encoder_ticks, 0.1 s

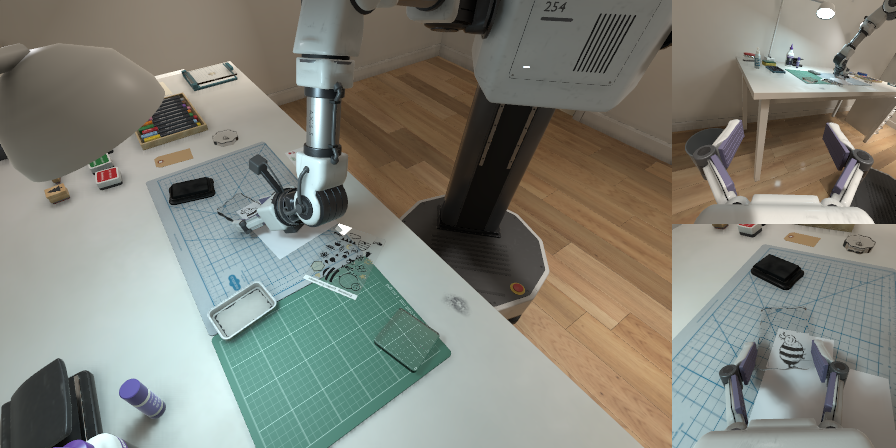R joints 114 25 92 -83 -66 -22, 476 -581 20, -29 -77 -57, -93 36 0, 69. L joints 100 36 62 71 -91 44, 637 368 89, 34 -94 -7, -93 -34 14, 96. Torso joints 554. Camera 934 -298 532, -66 -15 -73, -21 98 -1
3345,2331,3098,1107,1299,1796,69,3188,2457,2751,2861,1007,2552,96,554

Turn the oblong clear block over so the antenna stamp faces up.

3369,2336,3111,1106,1288,1790,63,3189,2458,2752,2861,1007,2552,96,554
